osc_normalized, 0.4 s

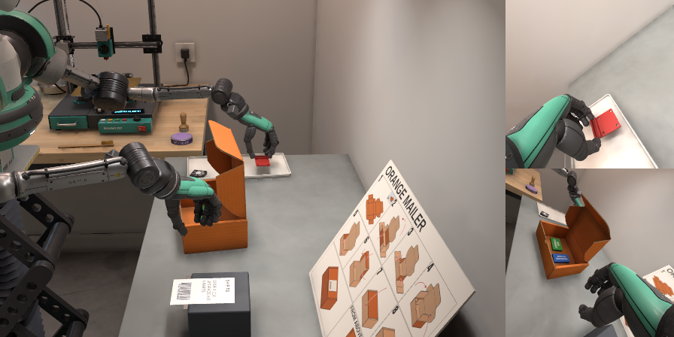R 464 -272 1001, 9 11 -99, 68 72 14, 30, tips 15 24 124, 21 69 126, 5 69 126, -13 70 121, -28 72 109. L 654 280 911, 3 1 -100, -100 -5 -3, 32, tips 15 -21 124, 21 -71 126, 4 -65 124, -13 -63 122, -28 -65 109. Base. Camera 511 -1272 1571, 7 91 -41, 100 -8 -1

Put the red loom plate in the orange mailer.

[0.000, 0.000, 0.000, 0.000, 0.000, 0.000, 0.37, 0.000, 0.000, 0.000, 0.000, 0.000, 0.000, 0.000, 0.000, 0.000, 0.000, 0.000, 0.000, 0.000, 0.000, 0.000, -0.001, -0.003, 0.018, 0.000, 0.000, 0.000, 0.65, 0.003, -0.029, -0.008, 0.004, 0.007, -0.005, 0.000, 0.000, 0.000, 0.000, 0.000, 0.000, 0.000, 0.000, 0.000, 0.000, 0.000, 0.000]
